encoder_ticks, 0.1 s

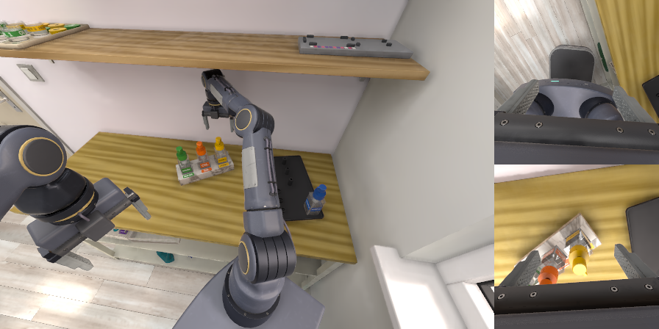R joints 38 48 28 34 -39 93 39, 539 -560 218, 0 0 -100, -90 -44 1, 110. L joints -58 19 -7 89 -10 88 53, 308 -25 369, 0 0 -100, 0 -100 0, 110. Torso joints 557. Base. Head -54 47. Camera 19 -66 730, 40 -55 -74, -81 -59 0
2485,2589,2363,2440,1602,3102,2490,110,1384,2261,1964,3058,1933,3055,2648,110,557,0,0,2048,1434,2587

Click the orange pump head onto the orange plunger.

done
